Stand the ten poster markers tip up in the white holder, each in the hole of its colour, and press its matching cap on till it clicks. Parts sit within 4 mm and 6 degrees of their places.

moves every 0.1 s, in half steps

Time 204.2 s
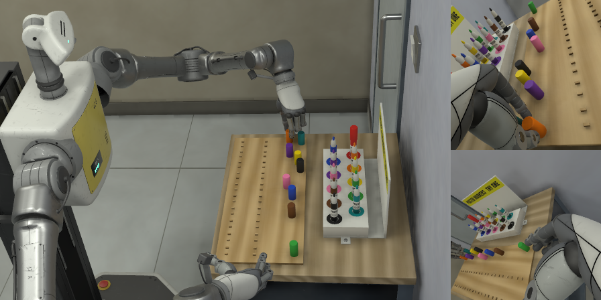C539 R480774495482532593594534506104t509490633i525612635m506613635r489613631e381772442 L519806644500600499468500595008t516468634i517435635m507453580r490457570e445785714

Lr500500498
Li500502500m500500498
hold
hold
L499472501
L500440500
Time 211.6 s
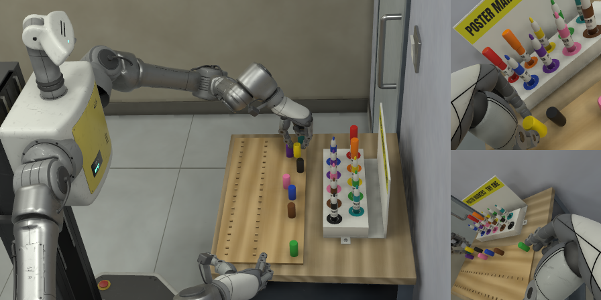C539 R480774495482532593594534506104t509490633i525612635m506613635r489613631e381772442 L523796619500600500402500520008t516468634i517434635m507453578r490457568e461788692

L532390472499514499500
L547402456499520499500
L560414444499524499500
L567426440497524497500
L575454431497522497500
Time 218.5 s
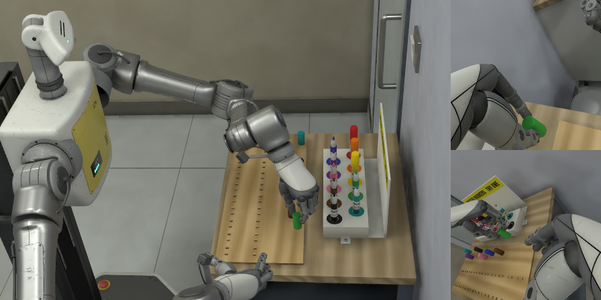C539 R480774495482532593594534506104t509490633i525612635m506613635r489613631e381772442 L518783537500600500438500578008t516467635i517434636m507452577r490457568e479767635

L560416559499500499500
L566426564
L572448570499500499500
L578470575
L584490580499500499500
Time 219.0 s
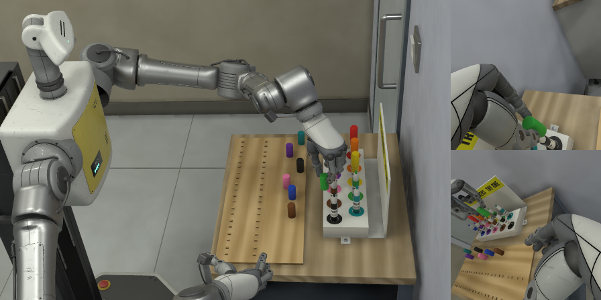C539 R480774495482532593594534506104t509490633i525612635m506613635r489613631e381772442 L537770554501600499438501578008t516467635i517434636m507452577r490457568e482757644

L585498582
L585502582
L579504576499500499500
L559516557
L534528534
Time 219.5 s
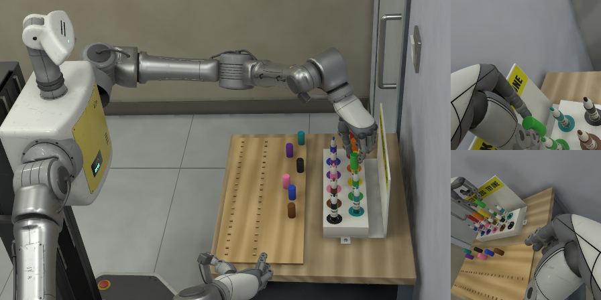C539 R480774495482532593594534506104t509490633i525612635m506613635r489613631e381772442 L556772571501600498438502579008t516467635i517434636m507452577r490457568e483754651

L513522515
hold
hold
hold
hold
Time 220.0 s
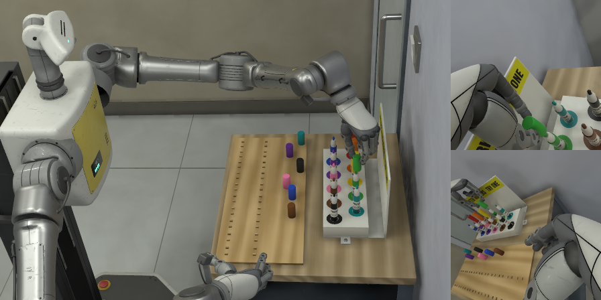C539 R480774495482532593594534506104t509490633i525612635m506613635r489613631e381772442 L557774572502600498438503578008t516467635i517434636m507452577r490457568e483755651

L497510503501500501500t500498499i500502499
L497524503503500506500t500499500i500501500
L497536503t500501500i500499500e500508492
L497540503e499514499
L497530503t500501500i500499500
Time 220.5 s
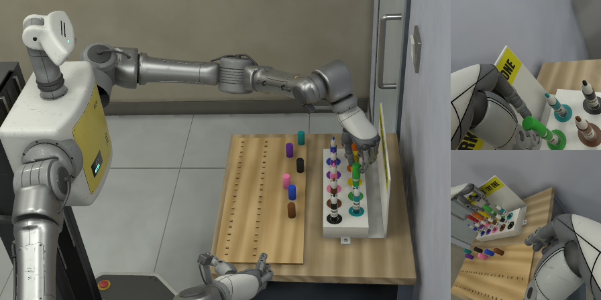C539 R480774495482532593594534506104t509490633i525612635m506613635r489613631e381772442 L557781572499600500438500578009t515468635i517433636m507452577r490457568e483757651

L497518503t500501500i500498500
Lt500503500i500497500
L496496502t499506500i499493500m500500501r500500501
L497468503i499493500m500500502r500500502
L495444509
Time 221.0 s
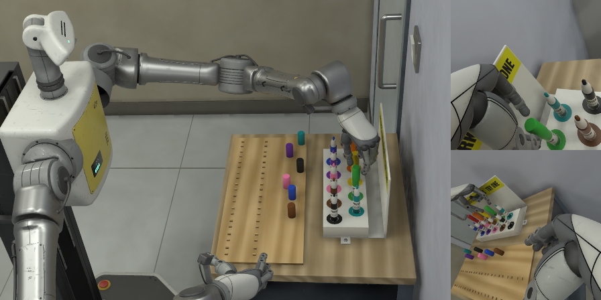C539 R480774495482532593594534506104t509490633i525612635m506613635r489613631e381772442 L557780572499600499438500578019t514474635i516425636m507452579r490457570e483757652

L480442542r500500502
L465458579m499501501
L454478608
L452490614500500500500
L450496615t500499500
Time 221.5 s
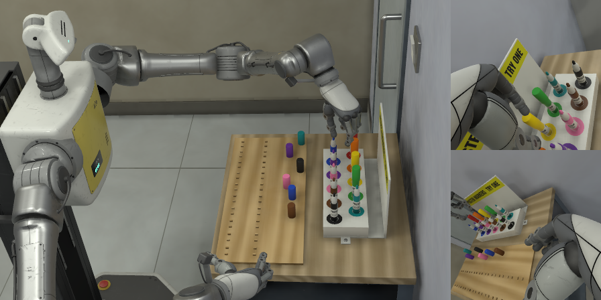C539 R480774495482532593594534506104t509490633i525612635m506613635r489613631e381772442 L548773594501600499438501578019t514474635i516424636m506453580r490457571e480759671

L450498612
L450500612
L452506614
L452520611
L453538606
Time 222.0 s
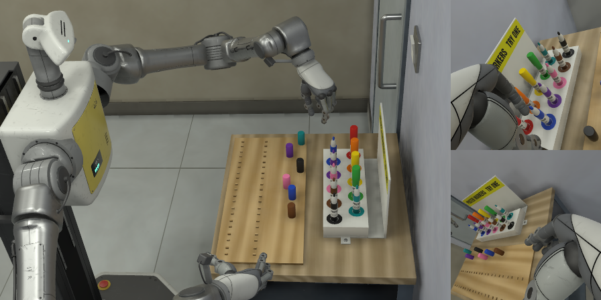C539 R480774495482532593594534506104t509490633i525612635m506613635r489613631e381772442 L536775621501600499438501578018t515474635i516424636m506453580r490457571e469764697

L456556601
L459570593
L466578578501500501500
L474582560
L483576536
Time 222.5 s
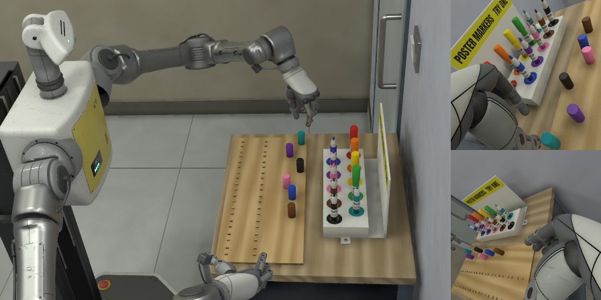C539 R480774495482532593594534506104t509490633i525612635m506613635r489613631e381772442 L528794641501600500438501578018t515474635i516424636m506453580r490457571e452774714

L491562516
L496536504
hold
hold
hold
L499514501t501495500i500505500
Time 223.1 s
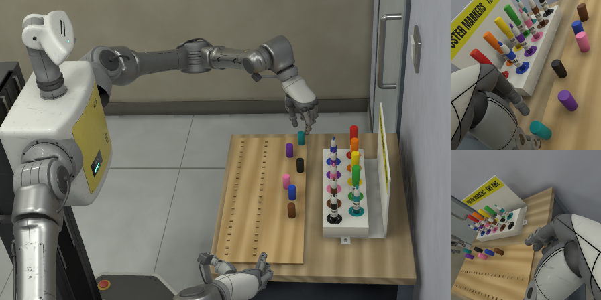C539 R480774495482532593594534506104t509490633i525612635m506613635r489613631e381772442 L527800642500600500438500578018t515474635i516424636m506453580r490457571e448778716

L499528501t501493500i500506500
L499530501i500507500
L499520501t501494500i501507500
L499510501t501495500i501507500
Lt500499499i500503499
